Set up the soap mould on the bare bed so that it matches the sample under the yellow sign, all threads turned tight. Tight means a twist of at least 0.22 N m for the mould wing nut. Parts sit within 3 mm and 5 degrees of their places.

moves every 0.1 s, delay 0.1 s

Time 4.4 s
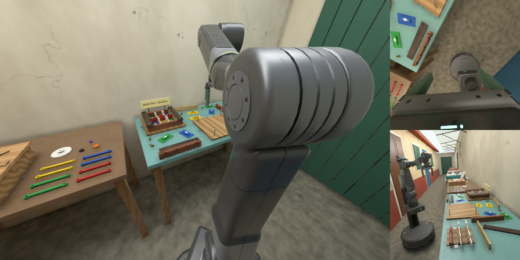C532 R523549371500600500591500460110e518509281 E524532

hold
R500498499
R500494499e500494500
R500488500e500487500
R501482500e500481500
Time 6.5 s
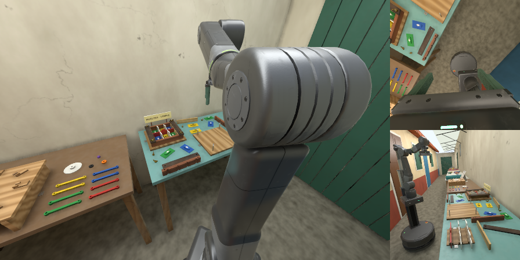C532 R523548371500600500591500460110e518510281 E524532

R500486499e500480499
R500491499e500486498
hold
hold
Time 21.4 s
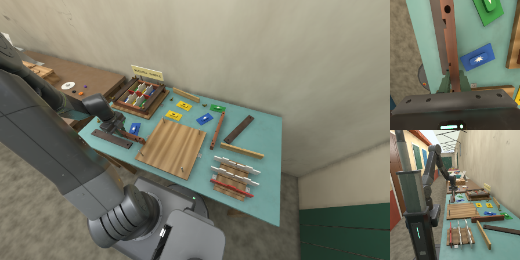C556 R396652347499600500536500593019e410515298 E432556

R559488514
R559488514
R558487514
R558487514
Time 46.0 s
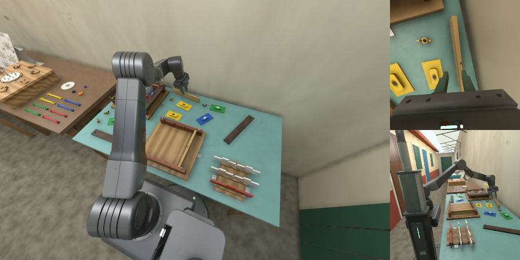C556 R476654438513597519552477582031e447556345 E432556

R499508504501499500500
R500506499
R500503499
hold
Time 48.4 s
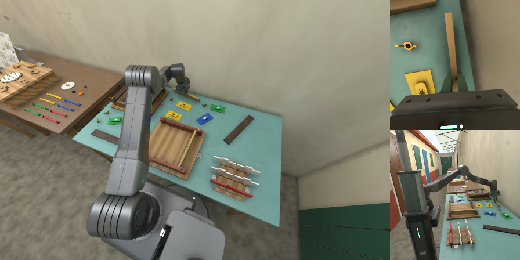C556 R477666443512597520550477584011e448569351 E432556

R499492497500501500500
R497484492500502500500
R492479479500506500500
R486479465500511500500
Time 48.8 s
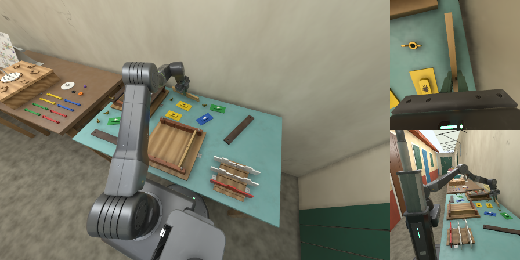C556 R476662441513597520552477582011e448565349 E432556

R481480453499516501500
R479482446498519502500
R478484443497522503500
R477485442496525504500
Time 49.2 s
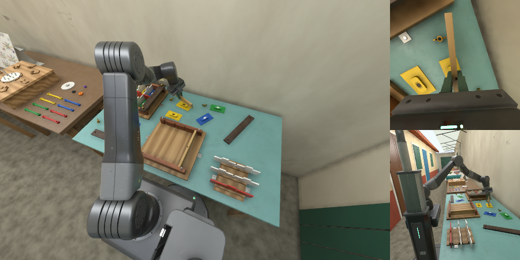C556 R468654420515598515571478567011e443546339 E432556

R477485442496526505500
R477485442496527506500
R476486442496528507500
R475486443497528507500
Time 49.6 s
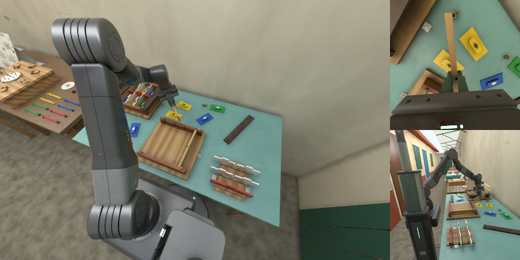C556 R458648395511599505593488534011e439530326 E432556

R475485443498527506500
R475485444499526506500
R476486444500524506500
R476489444500522505500
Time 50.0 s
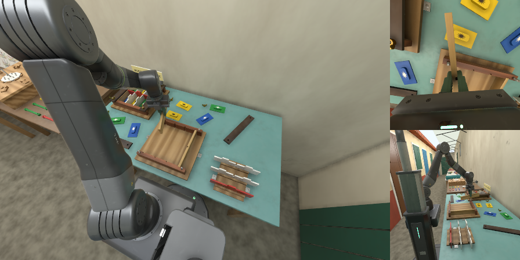C556 R447642370503600500600497494011e436517310 E432556

R477494447499519503500
R480501454499515501500
R487514469499510500500
R494523485500505500500
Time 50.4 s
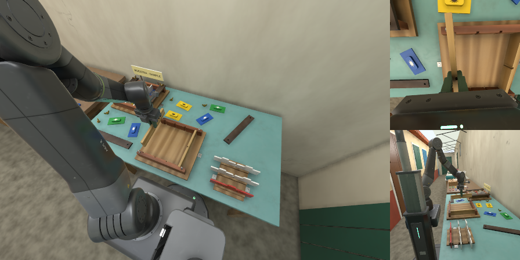C556 R438641349500600500595500468011e434508294 E432556

R498521495500502500500
R499513498
R499507498
R499503499
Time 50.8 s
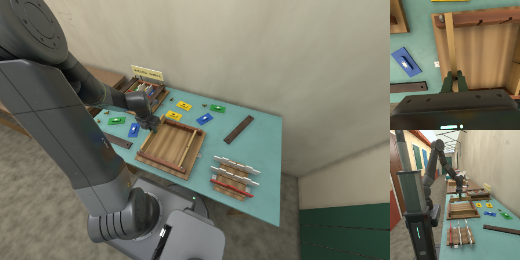C556 R438649347500600500594500465011e431511299 E432556

hold
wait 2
R500500499500501500500
R500501498
R500504498
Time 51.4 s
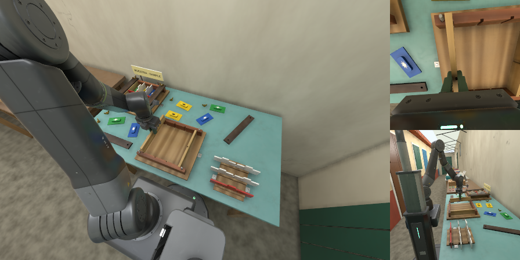C556 R437650347500600500594500465011e431511300 E432556

R500507499
R500507499
R500504499
hold
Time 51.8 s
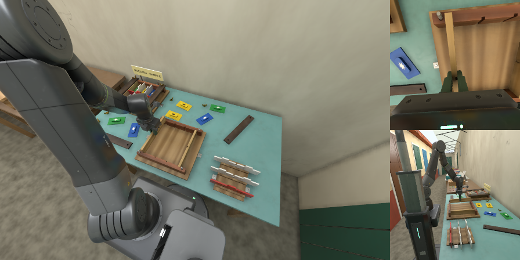C556 R438652347500600500594500465011e431513302 E432556

hold
hold
R500508499
R500516499
R500519500
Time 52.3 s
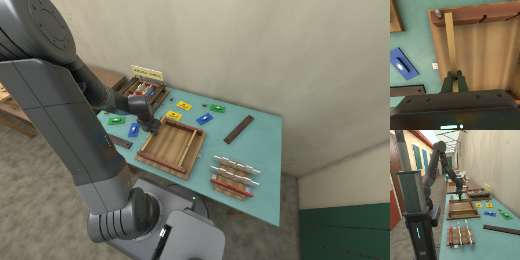C556 R438655347500600500593500464011e430514304 E432556

R500517500
R499512499
R500506498500500500513
R500502499
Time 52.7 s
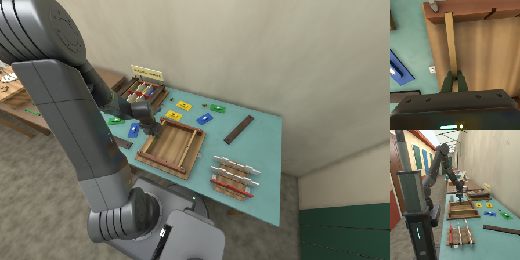C556 R437662347500600500594500465011e429518311 E432556

hold
hold
hold
hold
R500490499
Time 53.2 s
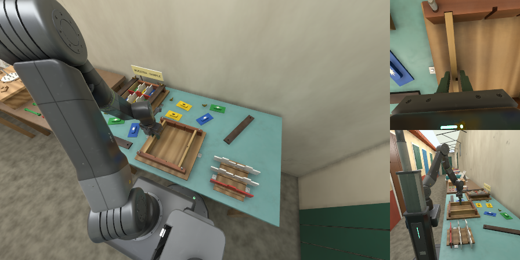C556 R438663347500600500594500465024e429519311 E432556

R501479499500501500500
R505467497500504500500
R513461494500508500495
R530465488500512500500
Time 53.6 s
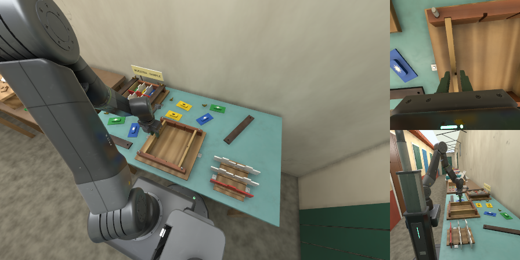C556 R438654346500600499593500462024e431514304 E432556

R547475482500517500500
R555487478500520500500
R558497476500522500500
R559502477500524499500
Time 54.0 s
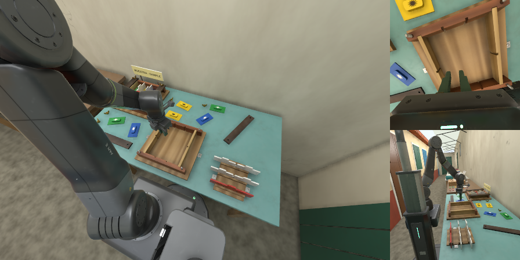C556 R456643340499600500581501441019e441507291 E432556

R559504477500526499500
R558505477499527499500
R559505477499528499500
R559505477500528499500
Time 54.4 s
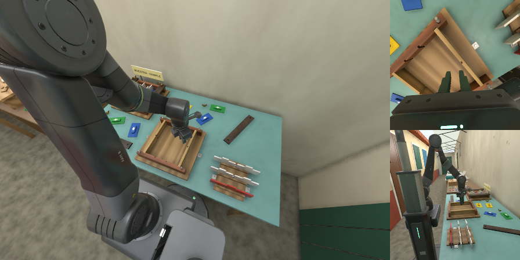C556 R482644330499600500552501415019e454507290 E432556

R559505476500527499500
R558505477499527499500
R558505477499526499500
R559505477500524498500
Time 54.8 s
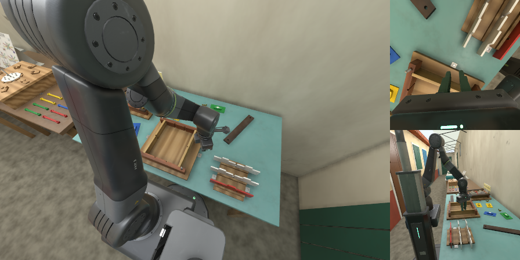C556 R508646321498600500513500401019e469510290 E432556

R558506477500523499500
R555507479499520499500
R550508481499516499500
R541510484499512499500
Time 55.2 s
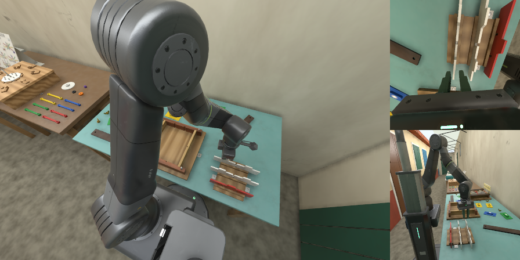C556 R534649311499600501478500402019e484515288 E432556

R531512487500509499500
R517512493500505499500
R506511497
R501508499
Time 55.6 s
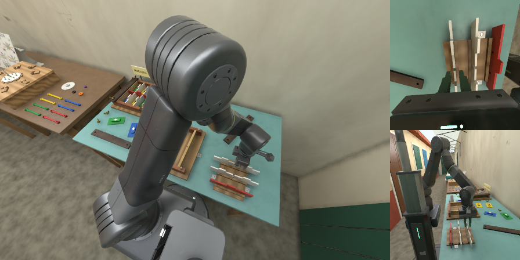C556 R548653306499600500465500406019e495521288 E432556

R499504500
hold
hold
R499500499
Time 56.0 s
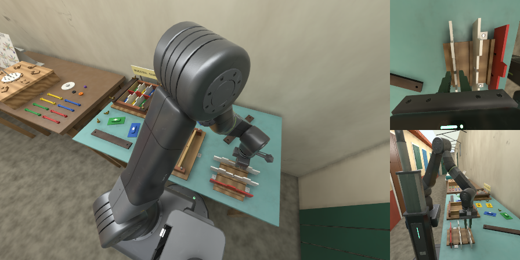C556 R548656306500600500465500406019e496522289 E432556

hold
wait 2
R498499500
hold
R498499500
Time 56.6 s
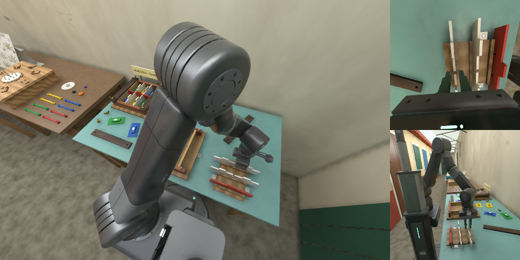C556 R548656306500600500465500406019e496522289 E432556

hold
hold
hold
R499505500
R499512501
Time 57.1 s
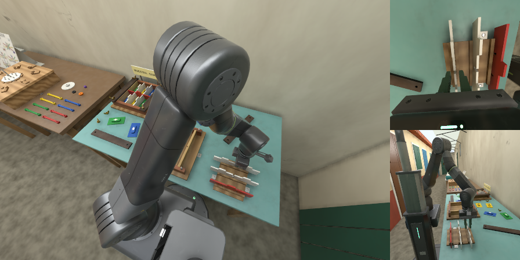C556 R548656306500600500465500406019e496522289 E432556

R499517501
R498519500
R498514499
R499507499500500500481
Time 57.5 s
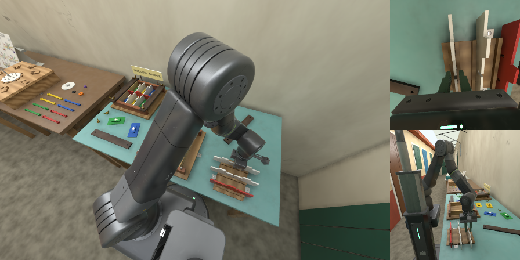C556 R548664306499600500465500406019e500526292 E432556

hold
hold
hold
hold
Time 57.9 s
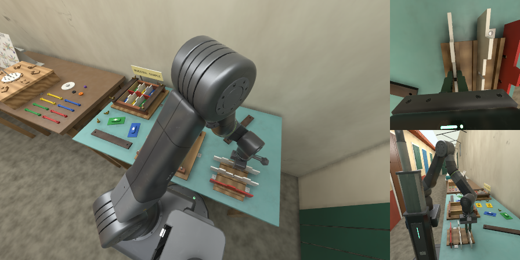C556 R548665306499600500465500406006e501527293 E432556

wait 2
R499492499
R496483500
R486476504500495500500
R473474509500488500500
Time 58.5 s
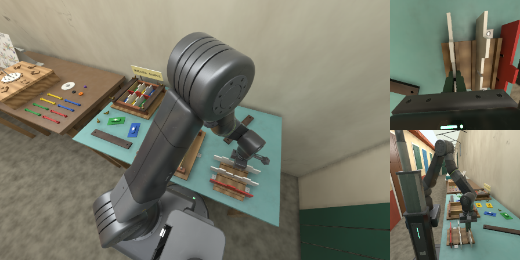C556 R547662306500600500465500406005e499525292 E432556

R460477515500481500500
R450482518500475500500
R445486519500470500500
R444487520500466500500
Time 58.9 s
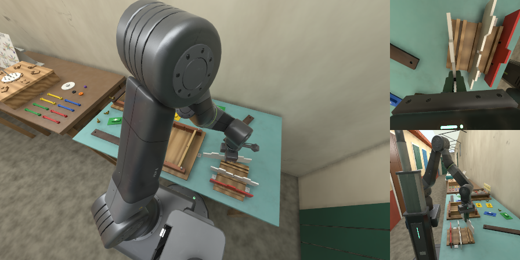C556 R532652312500600500492500400005e484516291 E432556

R444488520500464501500
R444488520500463501500
R444488520500463501500
R444489520500464501500
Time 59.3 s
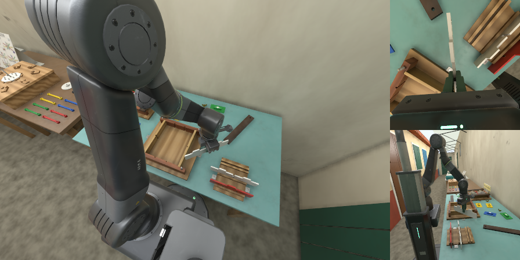C556 R507647321500600499544499410005e468510291 E432556

R444490520501466501500
R445491519501469501500
R448494518500474501500
R454499516500480501500
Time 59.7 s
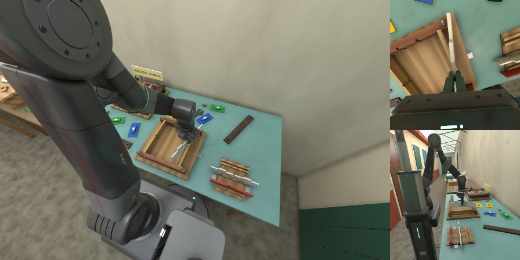C556 R483642330500600500583500444005e453506288 E432556

R469509511500487501500
R484518506500494500500
R494518503500498500500
R498512500
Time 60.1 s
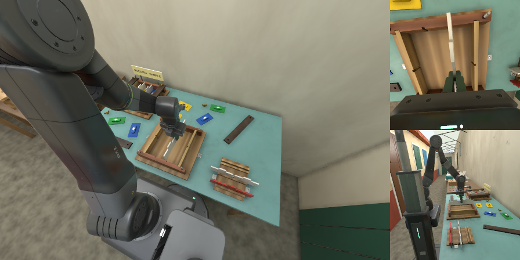C556 R470646335500600499593500463005e447508293 E432556

R499507499
R499504499
hold
hold
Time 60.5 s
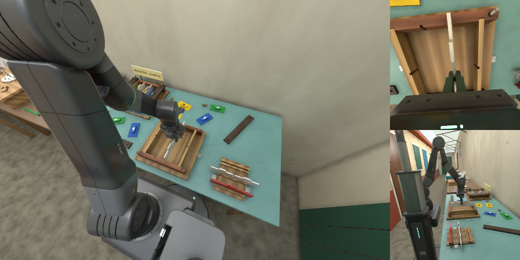C556 R469650335500600499593500463005e448510297 E432556

R500499499
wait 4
R500500499
hold
hold
hold
R499499498500499500500
R500500498500498500500
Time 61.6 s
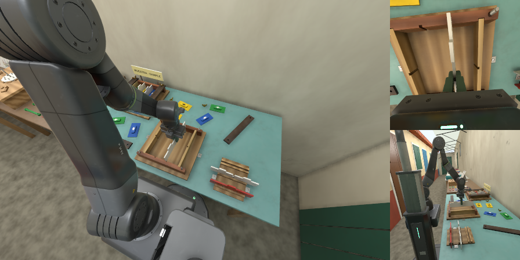C556 R469650335500600499593500463005e448510297 E432556

R500504499
R499507499
R499506499
R499504499
